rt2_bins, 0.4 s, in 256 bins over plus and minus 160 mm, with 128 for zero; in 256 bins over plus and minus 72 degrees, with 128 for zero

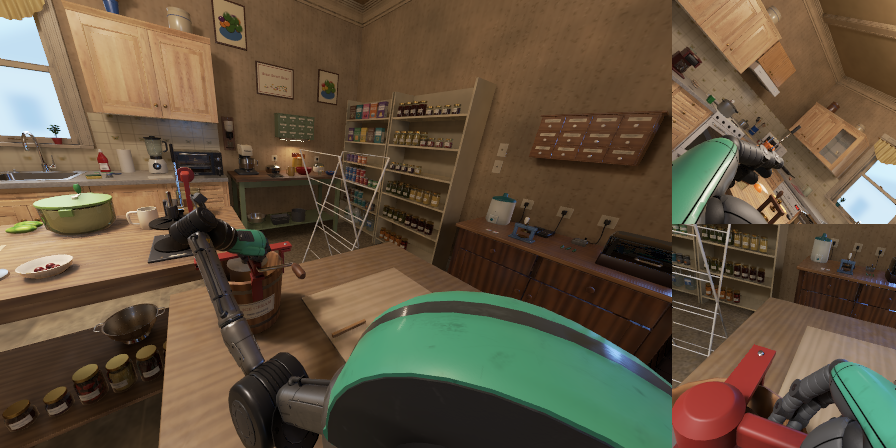R 548 -461 1061, 38 -32 -87, -46 -88 12, 14, tips 14 32 125, 24 61 125, 5 60 125, -10 43 56, -22 42 51. L 531 254 1245, 83 -54 9, -51 -82 -25, 96, tips 15 12 123, 21 -106 124, 4 -106 125, -13 -107 122, -28 -104 102. Base. Head -60 18. Camera 77 -82 1386, 45 -82 -35, -86 -50 7

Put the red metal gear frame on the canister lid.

0 127 128 122 128 128 128 255 128 128 128 128 128 128 128 128 128 128 128 128 128 128 128 128 128 128 128 128 128 0 128 128 128 128 128 128 128 128 128 128 128 128 128 128 128 128 128 128 128 128
